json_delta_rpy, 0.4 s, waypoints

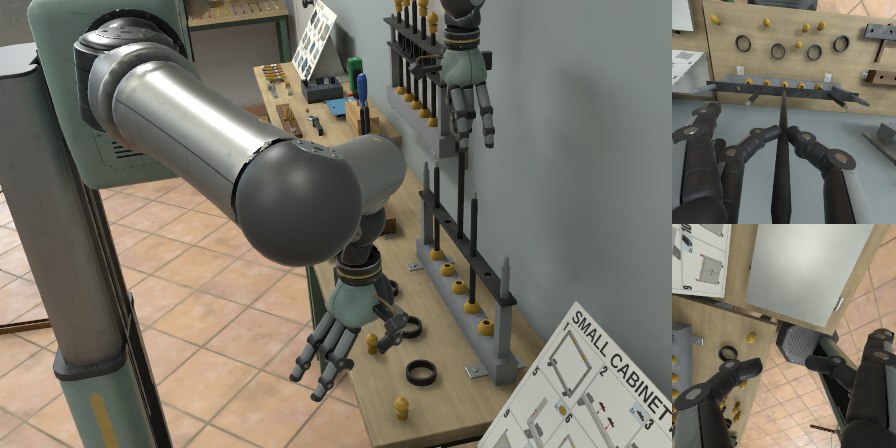R 315 -297 999, 0 0 -100, -93 -37 0, 44, tips 0 -32 129, 23 96 135, 0 30 131, -23 102 129. L 589 48 1191, -1 0 -100, 0 100 0, 3, tips 0 11 144, 23 -77 146, 0 -10 146, -23 -78 145. Base. Camera 178 -1009 1618, 14 87 -48, 98 -20 -8

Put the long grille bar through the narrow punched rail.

{"right": {"position": {"x": 0.2, "y": 0.2, "z": -0.1}, "thumb": {"thumb_x": 0.0, "thumb_y": -0.2, "thumb_z": 0.4}, "index": {"index_x": 0.0, "index_y": 4.0, "index_z": -3.9}, "middle": {"middle_x": 0.0, "middle_y": 0.6, "middle_z": -0.2}, "ring": {"ring_x": 0.0, "ring_y": -0.4, "ring_z": 0.5}}, "left": {"position": {"x": -1.3, "y": -1.7, "z": -98.3}, "rotation": {"roll": 0.4, "pitch": 0.0, "yaw": 0.1}, "grip": 0.00, "thumb": {"thumb_x": 0.0, "thumb_y": -27.1, "thumb_z": -17.3}, "index": {"index_x": 0.0, "index_y": -0.5, "index_z": -0.6}, "middle": {"middle_x": 0.0, "middle_y": 42.0, "middle_z": -30.5}, "ring": {"ring_x": 0.0, "ring_y": 0.4, "ring_z": 0.2}}, "base": {"forward": 0.1, "left": 0.1, "turn_left": 0.0}}
